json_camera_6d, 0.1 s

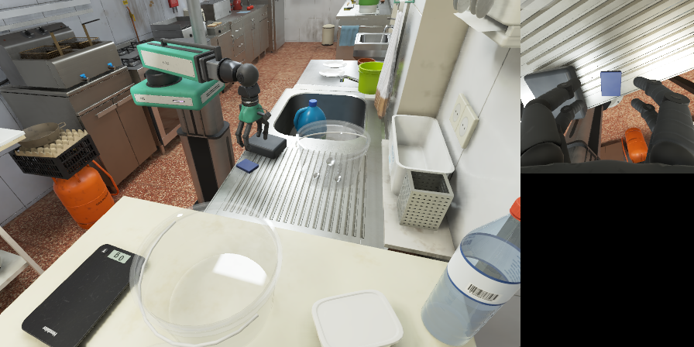R -24 -128 1044, 7 79 61, -66 49 -56, 74, tips 18 -45 147, 18 45 147, -18 45 147, -18 -45 147. Camera 676, -7 -79 -61
{"arm": {"position": [-0.024, -0.128, 1.044], "rotation": [0.744, 0.368, -0.558, -0.665, 0.493, -0.561], "gripper": 0.074, "thumb": [0.018, -0.045, 0.147], "index": [0.018, 0.045, 0.147], "middle": [-0.018, 0.045, 0.147], "ring": [-0.018, -0.045, 0.147]}}

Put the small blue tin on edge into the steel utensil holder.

{"arm": {"position": [-0.023, -0.111, 1.057], "rotation": [0.744, 0.368, -0.557, -0.664, 0.493, -0.562], "gripper": 0.074, "thumb": [0.018, -0.045, 0.147], "index": [0.018, 0.045, 0.147], "middle": [-0.018, 0.045, 0.147], "ring": [-0.018, -0.045, 0.147]}}
